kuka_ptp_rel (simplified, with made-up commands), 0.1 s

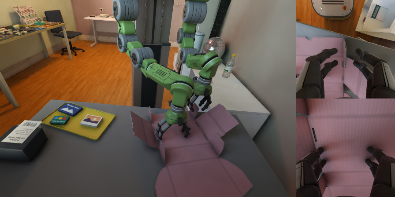R joints -19 9 59 26 38 -114 -33, 555 -34 16, 1 0 -100, 1 100 0, 110, tips 19 -63 147, 18 63 146, -18 62 146, -18 -63 146. L joints -9 -30 77 64 57 -144 -24, 436 138 68, 0 0 -100, 2 100 0, 45, tips 19 32 147, 18 -28 147, -18 -29 147, -18 30 147. Torso joints 632. Base. Camera 987 -275 541, -80 21 -57, 21 98 6

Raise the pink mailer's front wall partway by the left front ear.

R: GRIP(111.2)
L: GRIP(25.4)
L: SET_thumb({thumb_x 0.0, thumb_y -3.5, thumb_z 0.4})
L: SET_index({index_x 0.0, index_y -2.5, index_z 0.4})
L: SET_middle({middle_x 0.0, middle_y -2.5, middle_z 0.4})
L: SET_ring({ring_x 0.0, ring_y 1.1, ring_z 0.4})
